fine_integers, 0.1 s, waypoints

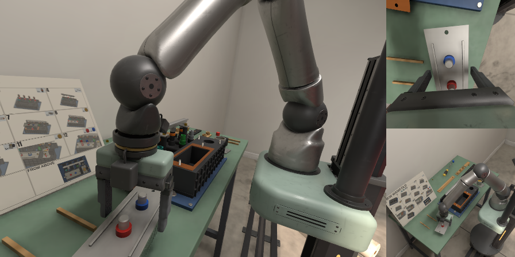R 314 429 71, 0 0 -100, -98 -21 0, 94. Base. Camera 135 655 311, 35 -90 -26, -91 -39 12
31367,42944,7132,-24434,19727,64,9424,0,0,0

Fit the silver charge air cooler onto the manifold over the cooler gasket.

31375,42955,7229,-24512,19796,-27,4339,0,24,-1
